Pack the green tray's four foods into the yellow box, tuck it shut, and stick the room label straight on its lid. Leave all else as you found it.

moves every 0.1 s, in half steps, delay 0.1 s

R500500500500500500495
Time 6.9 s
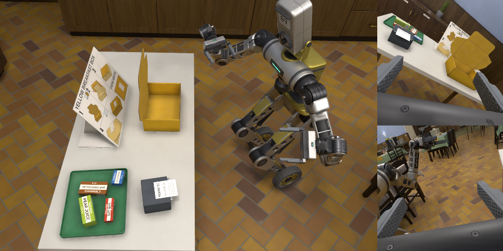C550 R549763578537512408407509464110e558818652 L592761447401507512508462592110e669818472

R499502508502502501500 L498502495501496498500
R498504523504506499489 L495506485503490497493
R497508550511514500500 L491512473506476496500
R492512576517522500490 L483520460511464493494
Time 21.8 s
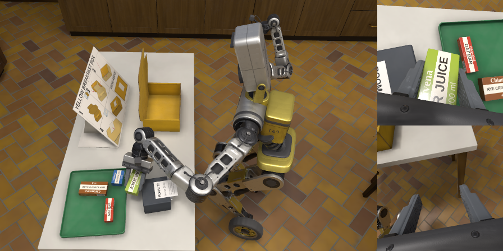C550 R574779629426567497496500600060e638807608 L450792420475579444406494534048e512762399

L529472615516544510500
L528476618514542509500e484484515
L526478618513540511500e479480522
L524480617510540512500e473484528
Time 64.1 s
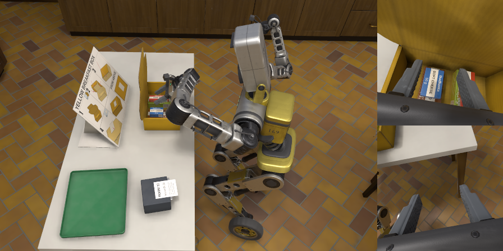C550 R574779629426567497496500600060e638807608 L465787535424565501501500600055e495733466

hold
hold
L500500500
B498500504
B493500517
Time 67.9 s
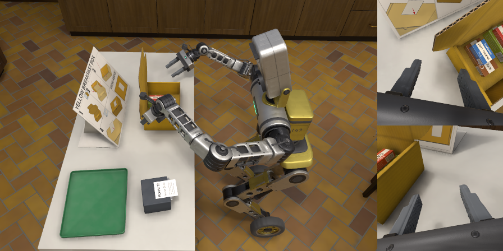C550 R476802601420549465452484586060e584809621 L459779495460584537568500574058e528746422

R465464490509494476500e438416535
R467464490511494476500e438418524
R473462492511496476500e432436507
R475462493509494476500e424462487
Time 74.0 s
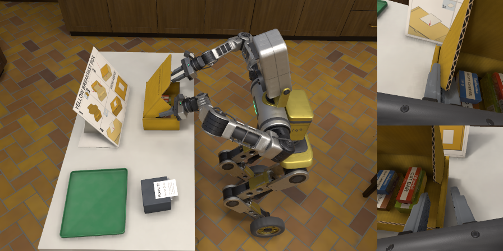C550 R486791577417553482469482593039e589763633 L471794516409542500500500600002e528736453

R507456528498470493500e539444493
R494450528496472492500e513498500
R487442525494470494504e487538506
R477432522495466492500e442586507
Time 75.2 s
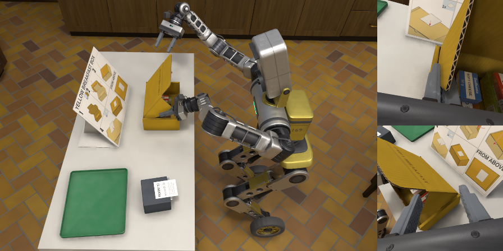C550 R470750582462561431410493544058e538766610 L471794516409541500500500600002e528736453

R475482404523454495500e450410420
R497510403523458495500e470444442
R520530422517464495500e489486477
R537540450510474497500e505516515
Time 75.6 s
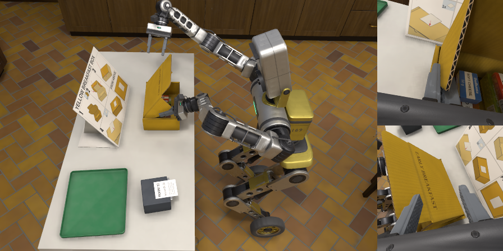C550 R466747565484571432401492514058e531753598 L471794516409541500501500600002e528736453

R545542476505486498500e525532543
R545544493e530542551
R536550500
R523560500
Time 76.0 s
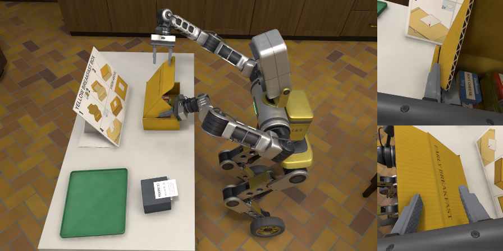C550 R475755558494574434400493501057e534758604 L471794516408540501501500600002e528736453

R508566501
R493566502500500500497
R480560503
R473550503502500501495
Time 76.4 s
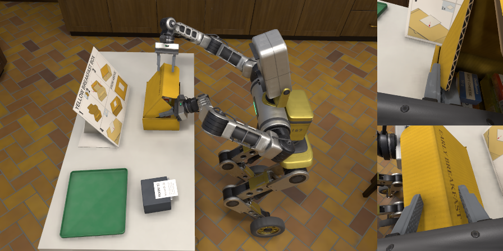C550 R477767558494574433400493501054e538766610 L471794516408539501501500600002e528736453

R474536501
R480524501
R489514500502502501500
R495508502
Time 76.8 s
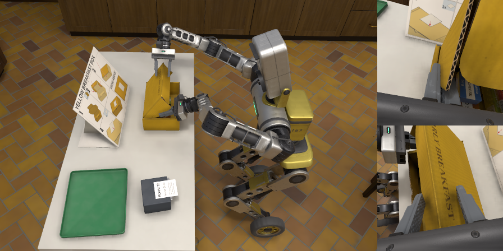C550 R473773558495574433400493500050e537769608 L471794516409541500500500600002e528736453

hold
hold
L501500503500500500528
hold
hold
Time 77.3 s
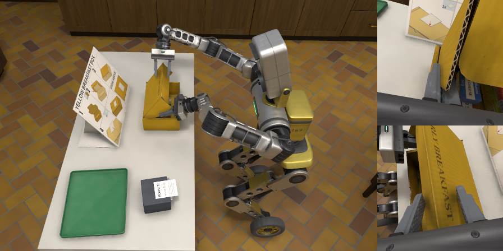C550 R473774558495574433400493500050e537769608 L471794516409541500500500600025e528736453

hold
L503500499499502502500
R497504503500502500497 L510500497496508501500
R497506501501502503500 L524500494489516500500
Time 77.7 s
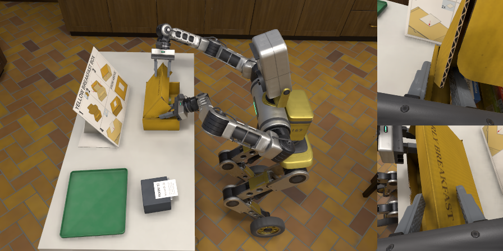C550 R473774558495574433400493500050e537769608 L471794516409541501502500600030e528736452

R504510501502502507500 L543498492481526500500
R512518502501502515500 L558494491477534498500e520462463
R520528503501502528500 L572488488481536493500e528456453
R526538503502502537500 L571480487493528485500e531458443
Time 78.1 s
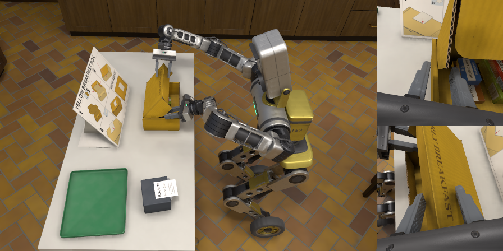C550 R474775558490574433401487501048e540771611 L480793514410542512519512598030e530731447

R529546502502500541500 L549466488512510472500
R526550503502500543500 L527458489524494462500
R525554502503502544500 L516458486530486458500
R522550504503502533504 L510460484534484459500
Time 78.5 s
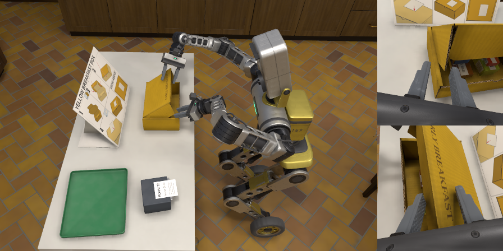C550 R481784558466566433411455501048e560778625 L491786511422558524528498596030e537724431

R520540503501500509500 L507464481533484461500
R516526502502500484500 L504468476533482463500e517506447
R516514502501500462500 L504470472531478462500
R515504501501502451504 L502474465532476465503
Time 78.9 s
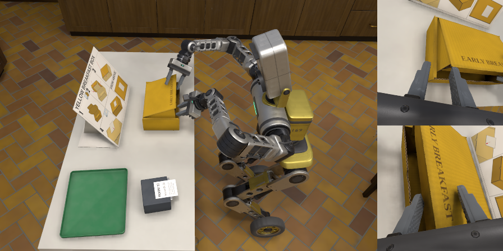C550 R484791558462564433413450501054e565779627 L493779507436570530514472595030e540725421

R513502500500502447500 L502480458531474467500
R511506500501500445500 L501486449531472467500
R513514500500500447500 L501490443530470468500
R513522500500500453500 L500498434531466473500
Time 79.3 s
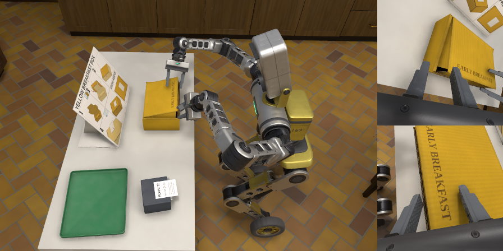C550 R487792558491574433401489501058e552779620 L494774497449578537483448584033e545731406

R511532500501500468500 L502504424530464477500
R506532500502500482500 L503512414529464479500
R504524499502500490500 L502520405530464483500e564546423
R503514499 L502528401529464489500
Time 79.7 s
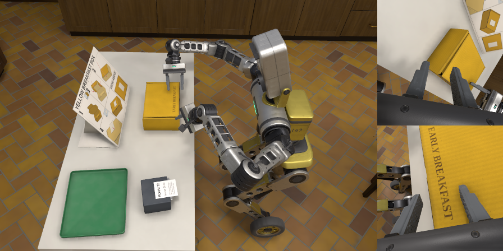C550 R489797558507574434400510501058e549780618 L494775480452577542453437562033e555740391

L504532400527466497500
R502502501 L504536400523468500500
R502490501 L504538401523472502500
R495474502500504500490 L504540401522474504500
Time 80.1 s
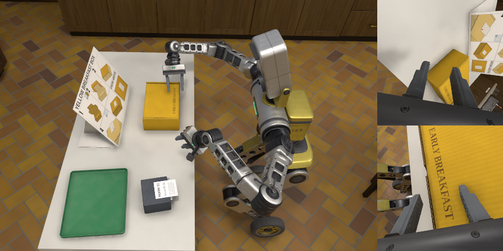C550 R489798558507574433401510501058e549781618 L495782459443569544440428535033e573755377

R478452509497512503500 L505542402521476507500
R454446522495524507479 L507542403522478510500
R429458538494538511500 L507540403522480510500
R413470547493546512482e501486503 L507538403521480507500
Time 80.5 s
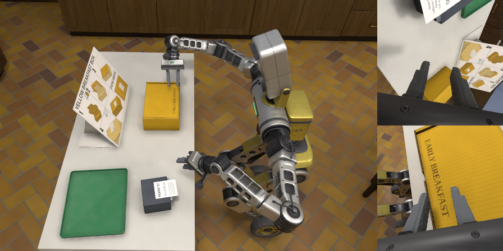C550 R483789561496573432401508513027e548777618 L496791438432558544440421512033e595770373

R410478548493548512500e501486503 L507534405521482507500e584548509
R423482542494542511493 L508528418519486505500e564542512
R444488531497530509500 L506516441514492503500
R465492519498518506500 L504508465508496501500
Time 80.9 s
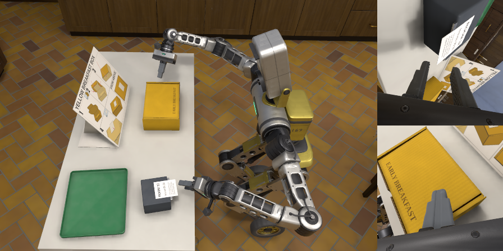C550 R467784570472569433409502541000e548776618 L498797421425549544443418495033e607777374

R487496508499508504500 L502504484
hold
hold
hold
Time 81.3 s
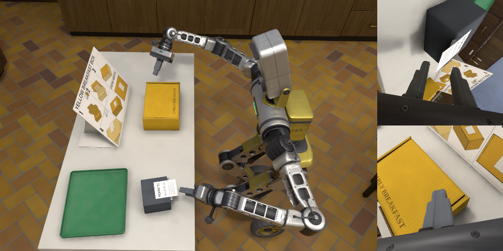C550 R463783572464567435412500548000e548775618 L498798416424547544444418491033e610779375

hold
L494500504
L487502508
L476506513501500498500
L468506518
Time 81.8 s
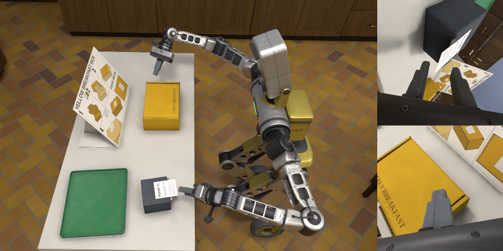C550 R463783572464567435412500548000e548775618 L496799418424548544443418491033e607777374

L463508521
L465508519
L474506514
L484502509
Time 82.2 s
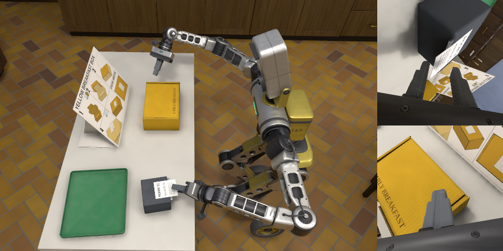C550 R463783572464567435412500548000e548775618 L489800422424548544443418490033e598772373

L492502504
hold
hold
L500500500500500500467
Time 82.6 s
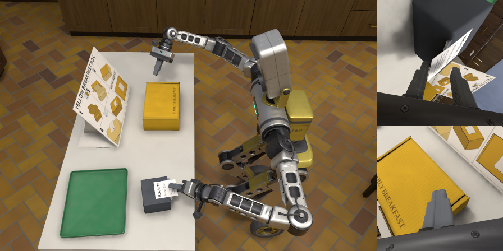C550 R463783572464567435412500548000e548775618 L488801422424548544443418490033e597772373

hold
R497500501
hold
R498502499
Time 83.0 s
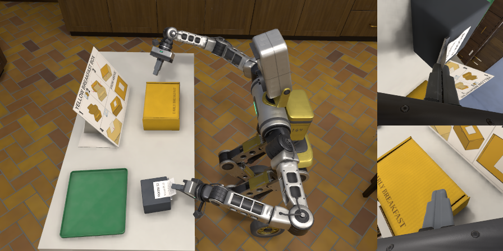C550 R463783572464567435412500548000e548775618 L488799422424547544444418491000e597772373

hold
hold
hold
L498502499
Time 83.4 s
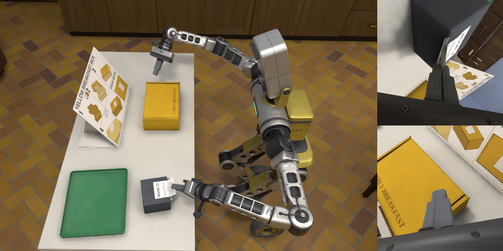C550 R463783572464567435412500548000e548775618 L488799422424547544444418491000e597772373

L500490500
L504470501
L508448503
L509436503
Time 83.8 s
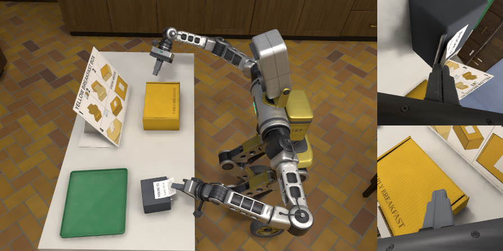C550 R463784572464567435412500548000e548775618 L488797422424548544443418491000e598772373

L509430510
L507426534500502500500
L503428563
R500500500 L498442589500504500500
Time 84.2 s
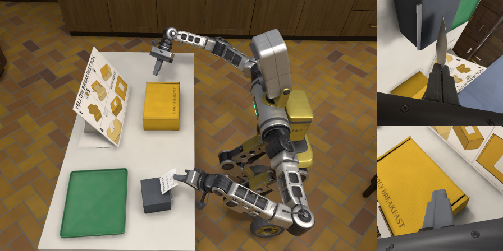C550 R463783572464567435412500548000e548775618 L490782426424548544443418491000e596771373

L493460602
L490474609e428444512
L490480611500502500500
L489484609500504500500
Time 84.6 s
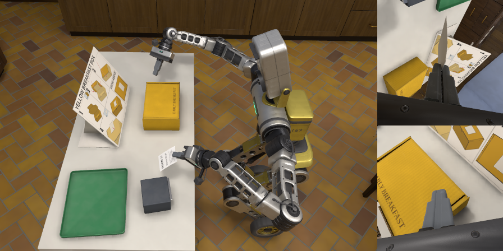C550 R463783572464567435412500548000e548775618 L489773446425548546442419492000e583761374

L488492610
L488494610502502501500
L487496612502502501500e413446558
L486498610502502501500e411462566
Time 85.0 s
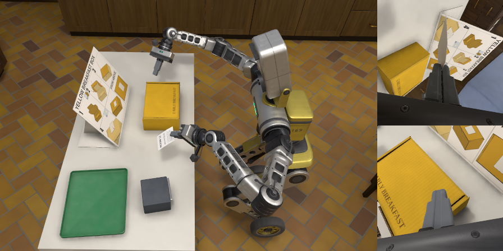C550 R463783572464567435412500548000e548775618 L486770470426548547443418493000e564749382

L486500610500504500500e398510570
L486504610e390554575
L486506610502502501500e394570587
L486504610502502501500e410560595
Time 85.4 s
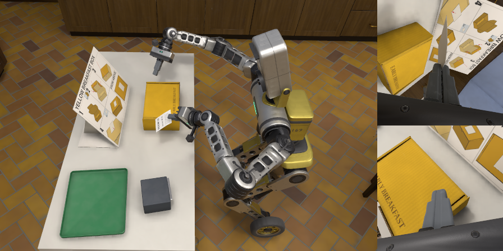C550 R463783572464567435412500548000e548775618 L483771493427549549442419495000e543749397

L484506609502504501500e427552603
L483510611499504502500e437558609
L484512609499504502500e449564611
Re498498499 L484516609e462566616
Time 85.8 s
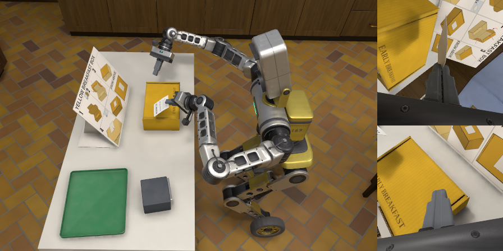C550 R463783572464567435412500548000e548775618 L480772517428548550442419496000e526762419

L483520607502504501500e477564617
L484526603500506500500e489544602
L484526592499508502500e496518582
L488522568501508503500
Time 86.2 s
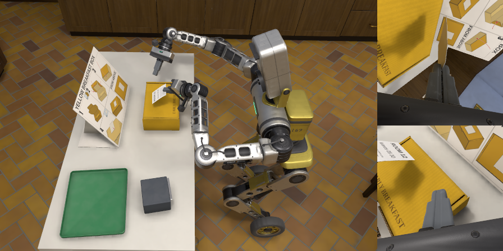C550 R463783572464567435412500548000e548776618 L476777542431549553441419498000e520774447

L492518540501508503500
L496510518
hold
L500500500
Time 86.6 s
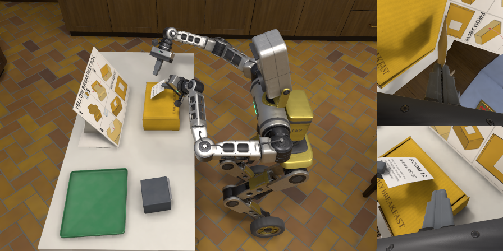C550 R463783572464567435412500548000e548776618 L474780550432548556442418500000e520775451

hold
hold
hold
L502506501
L504514501498500499500
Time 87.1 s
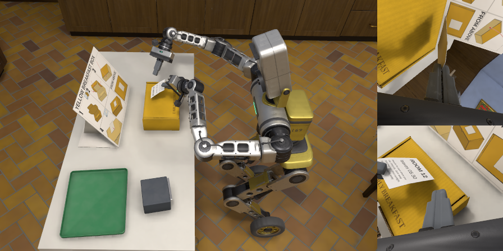C550 R463783572464567435412500548000e548776618 L474780550432548556442418500000e520775451

L506526500498498499500
L508536501
L513536500
L513532500
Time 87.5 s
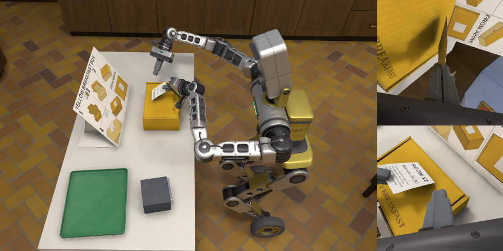C550 R463783572464567435412500548000e548776618 L476785550432548555442418500000e521778451

L515530499
L515528501
L511528500
L508526501498500499500
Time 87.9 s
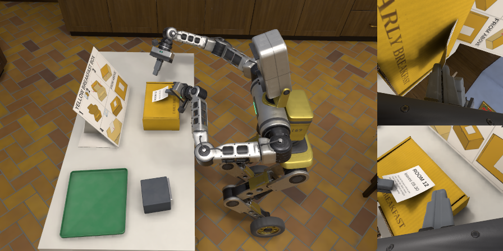C550 R463783572464567435412500548000e548776618 L479791550432548555442418500000e521783450

L506520500e506524502
L504512499500500500510e507526505
L502504501500500500509
L500496500
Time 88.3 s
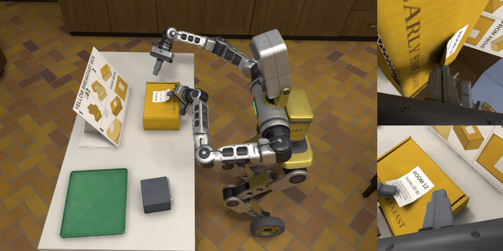C550 R463783572464567435412500548000e548775618 L480796550432549555442418500008e522787450

L500494500
R501500498
R500504487 L506500500
R499512472 L515500499
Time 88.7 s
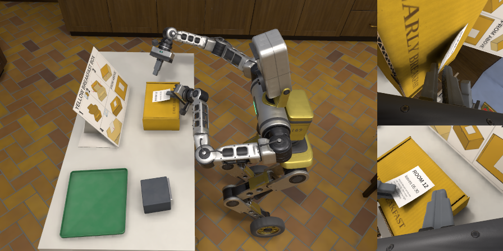C550 R463783572464567435412500548000e548775618 L480795550432549555442418501008e522787451

R499522444 L529500498
R498530423 L539496491500500500505
R498536416 L540480466
R499536425 L533462438500500500505
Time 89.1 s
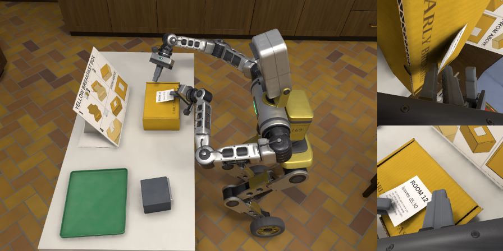C550 R462789559465567435412500548000e545779616 L487794549432549555442418501013e523788448

R500536447 L526454422
R499534468 L523456425
R500526483498498499500 L517466442
R499516491 L509478463
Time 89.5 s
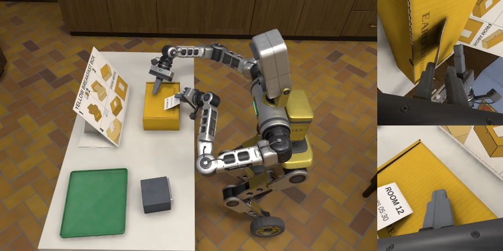C550 R462795550464567435412500548000e544781614 L492786535432548555442418500019e523787438

R499506497500500500500 L502490482
hold
hold
R502500501
